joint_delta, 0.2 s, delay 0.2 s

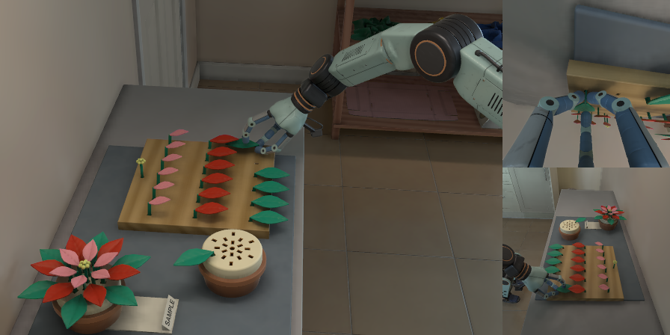R joints 46 60 62 62 39 -159, 580 -458 50, 63 4 -78, 25 93 26, 20, tips 0 -11 147, 7 5 146, -29 16 147. Torso joints 254. Base. Camera 514 913 976, 5 -81 -59, -100 -7 2

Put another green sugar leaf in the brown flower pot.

R503492514507499490540t500473499i521511501m492506499 B500500500
